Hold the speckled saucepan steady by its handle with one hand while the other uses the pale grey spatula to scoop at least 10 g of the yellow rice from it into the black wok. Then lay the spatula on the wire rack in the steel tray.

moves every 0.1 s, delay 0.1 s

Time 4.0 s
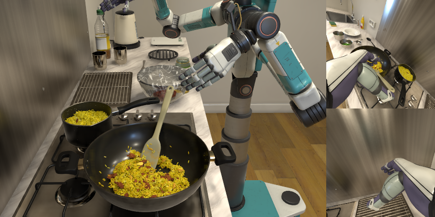C529 R447566596464561429408490539093t515490622i521603619m504605623r487605619l472601598e512603667 L520580452428558539537484591093t515510622i521397619m504395623r487394619l472398598e615614461

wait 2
Re502499501 Le502499502
Re504498501 Le504498504
Re506497502 Le505497506
R501501500e508496503 L501501500e506496508
Re509495503 Le507495509
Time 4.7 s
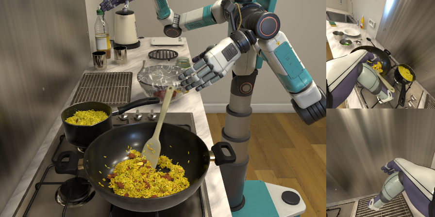C529 R447566596464561429408490539093t515490622i521603619m504605623r487605619l472601598e514602668 L520580452428558539537484591093t515510622i521397619m504395623r487394619l472398598e617613463

Re510495503 Le508493510
Re511493503 Le508492511
Re512492504 Le508491512
Re512492503 Le508491513
Re512492503 Le508490513
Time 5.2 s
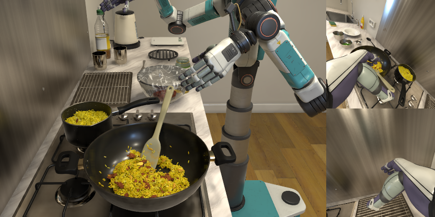C529 R447566596464561429408490539093t515490622i521603619m504605623r487605619l472601598e520598670 L520580452428557539537484591093t515510622i521397619m504395623r487394619l472398598e621608470

Re511491503 Le508490513
Re511491503 Le507490512
Re510492502 Le505491511
Re508493502 L501499500e504492509
R500499501e507494501 Le503493507
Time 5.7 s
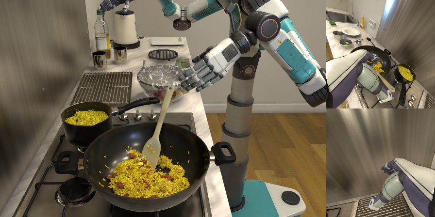C529 R447566596464561429408490539093t515490622i521603619m504605623r487605619l472601598e525593671 L521580452428557539537484591093t515510622i521397619m504395623r487394619l472398598e624603476

Re505495501 L500499500e503494506
Le502496504
hold
hold
hold
hold
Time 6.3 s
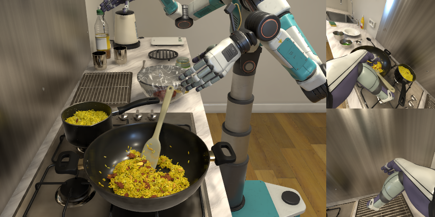C529 R447566596464561429408490539093t515490622i521603619m504605623r487605619l472601598e527592672 L520580452428558539537484591093t515510622i521397619m504395623r487394619l472398598e625602478

Li501500500r500511503l500503501
Li502500500m501500500r500534501l501519506
Li502500500m502500500r502561482l505547501
Lr503561461l509561479
Lr505537463l509548470
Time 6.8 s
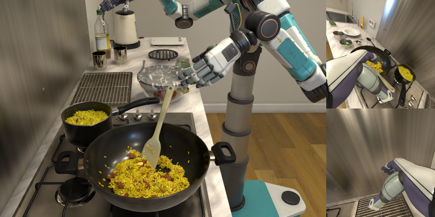C529 R447566596464561429408490539093t515490622i521603619m504605623r487605619l472601598e527591671 L520580452428557539537484591093t515510622i523397619m506395623r489455606l475443601e625602478

Lr503513477l507524472
Lr501503489l503506486
hold
R502501496501499502500 L500498497498500501500r500501495l501501497
R505503491504497504500i500499500m500499500 L499495493495499502500t500499500m500501500
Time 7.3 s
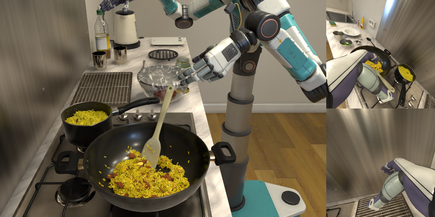C529 R447566595463561429408489538093t515490622i521603619m504605623r487605619l472602598e527592671 L520580452428558539537486592093t515510622i523397619m506395623r492468580l482467572e625602478

R509507481507494507500t500504500i500496501m500496500r500496500l500497502 L497492486489498503500t500496500i500503501m500504500
R513511472511491511500t500508500i500494502m500493500r500492500l500495503 L494488480483498504500t500492500i500507502m500507500
R517516463514488514500t500510500i500492503m500490500r500490500l500493504 L493484475479497505500t500490500i500509503m500510500
R520518458517486516500t500511500i500493502m500489500r500489500l501492504 L493481472475497506500t500489500i500508502m500511500
R521519455518486517500t500511500i500493502m500489500r500489500l501491504e499507490 L494480472473497506500t500489500i500507502m500511500
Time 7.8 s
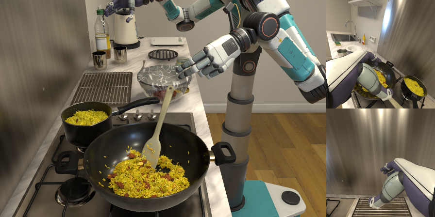C529 R455573579462568437409463516080t515500622i521595622m504595623r488595620l472594602e528596668 L517573439422561516533519592079t515499622i523405622m506406623r492468578l482468571e623602477

R522519455517485518500t500511500i500492501m500489500r500489500l500491503e498506489 L495479474473497505500t500489500i500507501m500511500
R522520455517485518500t500510500i500490501m500489500r500489500l500490503e497506487 L496477478472497503500t500490500i500509501m501511500
R521520455517485517500t500507500i500489501m500494500r500491500l500492502 L497477481472498502500t500493500i500510501m501511500
R521519455518485517500t500506500i500493500m500495500r500496500l500498501 L498477484472498502500t500494500i500511500m500511500
R522520455518485518500t500505500i500496500m500496500r500497500l500499500 L498478487471498501500t500495500i500511500m500505500e501497498
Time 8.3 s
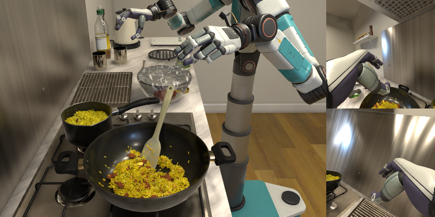C529 R466584555454572449428436475052t515514622i521581623m504581623r488580620l472582606e525599660 L515560426419556481528565571050t515486622i523419623m507423623r492468578l482468571e621602475

R522520455517485518500t500499500i500498500l500499500 L497478491471499500500t500495500m500504500
R521520456517485517500t500499500i500498500 L497479494472500499500t500494500i500502500
R521520456517485517500t500498500i500499500e486494477 L497480496472500499500t500501500i500502500
R522520455518486518500t500507499i500496500m500497500e484492475 L496482498472499498500t500497499i500506500m500505499r500501498l501500499
R522520455518486518500t500501500i500499500m500500499e484490472 L496484501472500497500t500500499i500502500m500501500r500501500l500499500
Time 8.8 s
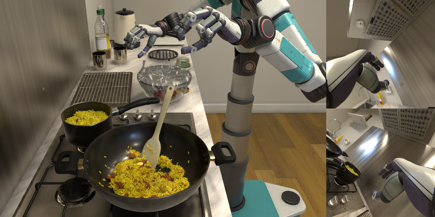C529 R478596531442570458464432437047t515516622i521578623m504578623r488578620l472581606e519597647 L513549422421540453530591528039t515481622i523427623m507427623r492468578l482468571e622598473

R522520456517485517500t500501500i500501500m500501500l501498501 L496485504471501497500t500498500
R522520456517485517500t500499500i500501500 L495487507472501497500t500498500m500498500
R521521456518485517500 L494490509473501496500
R521521456518485517500l500501500 L494493510472502495500t500499500
R521521457518485517500e486478459 L494495511472502495500r500500499
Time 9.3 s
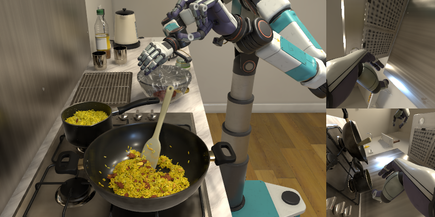C529 R489607507430561462505452412046t515517622i521578623m504579623r488578620l473579607e512591628 L510542425422517439538590477036t515478622i523428623m507427623r492469579l482467571e626592470

R521519460516486516500e489478459 L494498513473503495500
R518516465514488514500e497488463 L494501515474503494500
R513512473511491510500e503497472 L494505515473503494500
R509508483507494507500e504501482 L494507516473504494500
R505504492504497503500e502500491 L493511517474505493500
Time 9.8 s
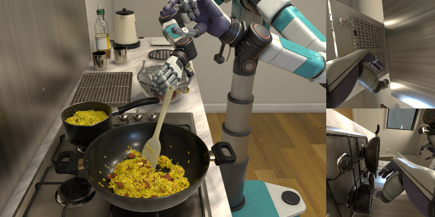C529 R497615490424552461532478408046t515517622i521578623m504579623r488578620l473580607e511585611 L507543433420495441544562435036t515478622i523428623m507427623r492469578l482467570e629585467

R502501498501499501500 L494514517474506493500
R500499500 L495518517474506492500
L496521517474506492500
L497525517474507492500e502492497
L498528516475508492500e499500499
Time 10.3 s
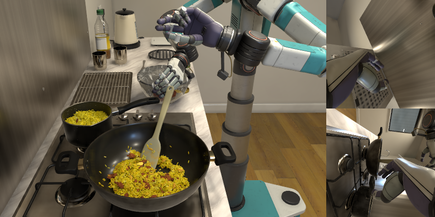C529 R497615489424552461533479408046t515517622i521578623m504579623r488578620l473580607e511586610 L503553443412481457541516410036t515478622i523428623m507427623r492469578l482467570e632577464

L499532514476509491500e497505500
L501534513476509490500e496508502
L503537512476509490500e496510503
L505540511476510489500e495513504
L507544509477511488500e495511503
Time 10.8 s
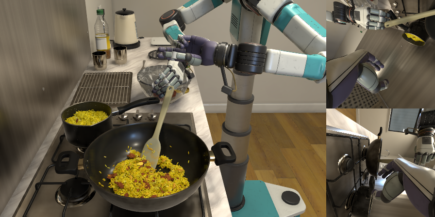C529 R497615489424552461533479408046t515517622i521578623m504579623r488578620l473580607e511586610 L504573451403484481523467408036t515478622i523428623m507427623r492469578l482467570e630583466

L510546508477512488500e497506502
L513547506478513488500e499501500
L515548504479513487500e498501500
L516545503481513487500e499498498
L516540501484512488500e498501499
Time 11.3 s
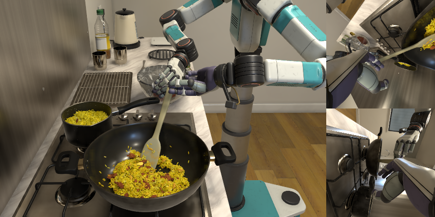C529 R497615489424552461533479408046t515517622i521578623m504579623r488578620l473580607e511585610 L511599455400504508491432428036t515478622i523428623m507427623r492469578l482467570e629585467

L513530501488509490500e498503500
L508519501492505494500
L504510500496503497500
L502503500498501498500
hold
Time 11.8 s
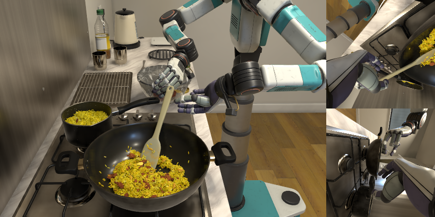C529 R497615489424552461533479408046t515517622i521578623m504579623r488578620l473580607e511586610 L515610455403517516477424439036t515478622i523428623m507427623r492469578l482467570e628585466

hold
hold
hold
R497502498t500502500i500498500m500498500r500498500l500498500 L496500501t500498500i500502500m500502500
R493504496t500505500i500497500r500496500l500496501e504505497 L491501502501500500500t500497500i500503500m500501500l501500500
R488507493t500501500i500499500r500498500l500499500e508511496 L485501503t501488498i500507499m500505499r500501497l501501498
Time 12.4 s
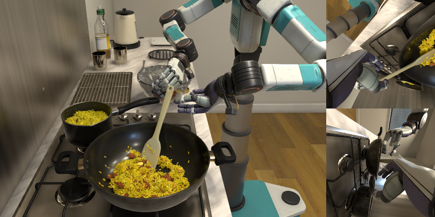C529 R497616489424552461533479408045t515518622i521577623m504578623r488577620l473579607e512586610 L514610456403517516477424439034t515477622i523428623m507428623r492469578l482467570e627585465

R485510492i500498500r500498500l500498500e510514494 L482501503t500498500i500503500m500502500r499500500l501500500
R486510493t501509498i500493499m500497499l500499500e510514494 L483502504t500499500i500502500m500501500l500500501
R488508494t500501500i500498500m500498500e509512494 L485502503t500492498i500505499m500505499r500500498l501500499
R491505495500500500500t500503500i500498500e506507495 L489501502t499501501i500499500m500500501r500499500l500500501
R494504497t499497501i500503500m500499500l500499500 L493501501t500499500i500501500m500501500
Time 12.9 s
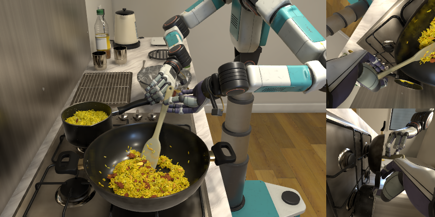C529 R489621485424552461533479408035t515523621i521572623m504575623r488575620l473576607e516592606 L505611457403517516477425439020t516469621i523435622m507432622r491469577l482468569e621584461

L497500501t499505502i500497501m500499501r500500501
L499499501
Rt500499500l500499500
Rt500502500i500499500m500499500r500497500l500494501 Lt500498500i500503500m500501500
Rt500505500i500496500m500496500r500494500l500491501 Lt500494500i500507499m500505500
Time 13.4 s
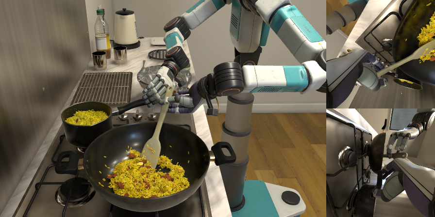C529 R488621484424552461533479408038t515521622i521574623m504574623r488574620l473574607e516593606 L504611457403517516477425438025t515472622i523433623m507432623r491469579l481468570e620584461

Rr500494500 Lt500493500i500508499
Rt500505500m500496500r500494500l500498500 Lt500494500m500505500
Rt500504500i500497500m500496500r500494500l500503500 Lt500495500m500505500
Rt500504500i500497500m500496500r500494500 Lt500496499i500504499m500505500
Rt500504500i500497500m500496500r500494500 Lt500495500i500504499m500505500
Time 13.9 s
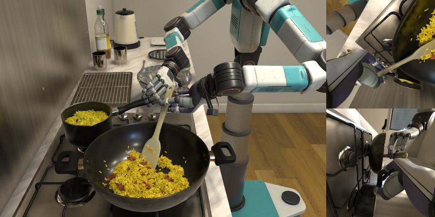C529 R488621484424552461533479408026t515528622i521569623m504568623r488564620l473570608e516593606 L504611457403517516477425439008t515464622i524441622m507440623r491469579l481468570e620584461

Rt500499500i500497500m500501500r500494500l500505500 Lt500495500i500501500m500505500
Ri500497500r500494500 Lt500501500i500496501m500505500
Rt500503499i500501500m500499500r500501500l500504500 Lt501495497i499498500m499503498r500500499
Rt501514496i500496499m500496499r500504500 Lt502484493i499504499m499508496r500501496l501500497
Rt502522493i500492498m500493498 Lt503474487i498511497m499511493l502501496
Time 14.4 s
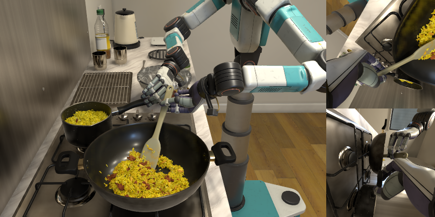C529 R488621484424552461533479408024t515529622i521568623m504568623r488561620l473575608e516593606 L504611457403517516477425439005t515461621i523440622m506442623r491469578l481468570e620584461

Rt502517494m500494498 Lt503475488i499511497m499514493r500501496
Rt502518494i499490498m500493498l500499500 Lm499515492r500501496l502500496
Lr500501496l502500496
Rt501518493i499489498 Lr500501496
Rt501519493l500498500 Li498510497r500501496l501501496
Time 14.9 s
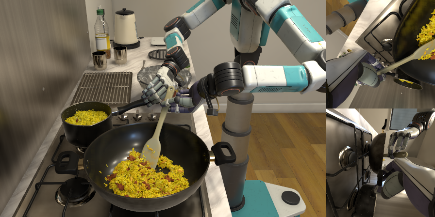C529 R488621484424552461533479408021t515531622i521567623m503567623r488563620l473574608e516593606 L504611457403517516477425439003t516460621i524441622m508443623r492470572l484469563e620584461

Rl500497500
Rt501520492i499488497 Lr500501496l500500496
Rm501493498l500498500 Lr500501496
Rt502521492l500497500
Ri500488497 Lr500500496l500500498e497512506
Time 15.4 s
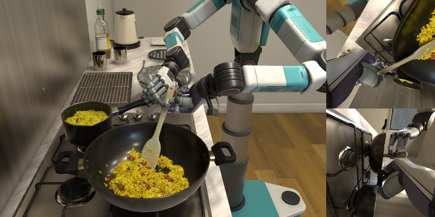C529 R488621484424552461533479408021t515531622i521567623m504567623r488563620l473570608e517593606 L504611457403517516477425439003t516460621i524441622m508443623r492472567l483469558e620584461

Rt502522491i500487497 Le494524513
Rm501492497l500498500 Le491529516
Rt501523491 Le489528516
Rl500498500 Lt503477489r500499498e488528516
Rt501523490i499486496 Le486527517
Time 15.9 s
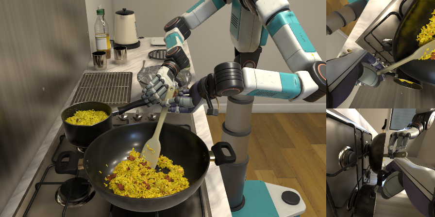C529 R488621484424552461532479408021t516531622i522567623m504567623r488563620l472567608e517593606 L504611457403517516477425439003t516460621i524441622m508443623r492472565l483469556e615599469

Rt501524489 L500498501e489519513
L500495502
L501490503
L501484505500499500500
L497479508500498500500
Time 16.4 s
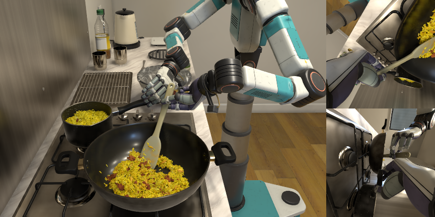C529 R488621484424552461532479408021t516532621i522567623m504567622r488563620l472566608e517593606 L504607458403517516477425438003t517460621i524441622m508443623r492471564l483469556e612602471

L491475510499496501500
L482474512498493501500
L473474513497491501500
L467475514497489501500t500478489i498512496r500500498
L464475515496488501500
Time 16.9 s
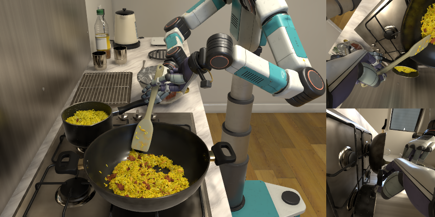C529 R488621484424552461532479408021t516532621i522567623m504567622r488563620l472566608e517593606 L492594464401516501486422439003t518460621i524440622m508444622r492471564l483469556e605599466

L462476516496488501500
L461477517497487501500e464484482
L459481519499486501500e458482484
L456485521500485500500e453479486
Rt500523490m500491497 L455490522501485500500e448483493
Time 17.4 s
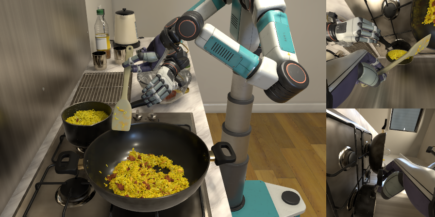C529 R488621484424552462532479408021t516532621i522567623m504567622r488563620l472566608e517593606 L470583473404516475502420441003t518460621i524441622m508444622r492471564l483469556e584589456

L456492522502485501500e444494504
L456494523502485501500e440502515
L453495524502484500500e435507526
L451496526503484500500
L450497528503484501500t499478489
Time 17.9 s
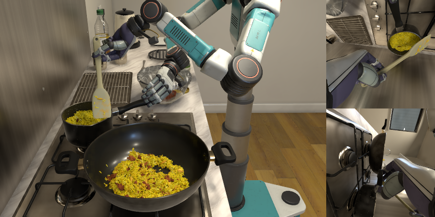C529 R488621484424552461532479408021t515532621i522567623m504567622r488563620l472566608e517593606 L445580483416516449521422441003t518460621i524441622m508444622r492471564l483469556e551590466

L450498528502483501500
L450499528502483501500e445489542
L453499527502485501500e453478533
L458499523502487501500e460470525
L467500519502489500500e469469518
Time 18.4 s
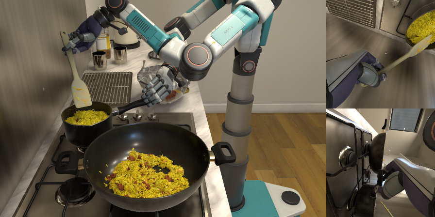C529 R488621484424552461532479408021t515532621i522567623m504567622r488563620l472566608e517593606 L420579496434517427540425447003t517460621i524441622m508444622r492471564l483469556e523583485

L478500512501493500500e479476513
L487501507500497500500e489486508
L495500503500499500500
hold
Lt498478490
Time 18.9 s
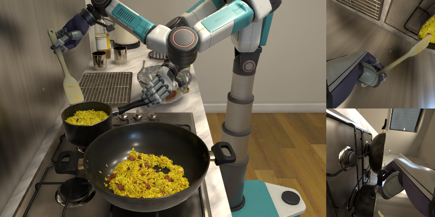C529 R488621484424552461532479408021t515532621i522567623m504567622r488563620l472566608e517593606 L413579499440518422544426449003t517460621i524441622m508444622r492471564l483469556e517576489

hold
hold
hold
hold
hold
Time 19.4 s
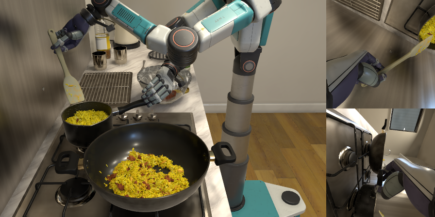C529 R488621484424552461532479408021t515532621i522567623m504567622r488563620l472566608e517593606 L413579499440518422544426449003t517460622i524441622m508444622r492471564l483469556e517576489

hold
L504502496501499500500e503497492
L507506493503499500500e507494484
Rt500522491i499485496m501491497 L507515492503499501500e509495482
L505524494502500501500e510501486
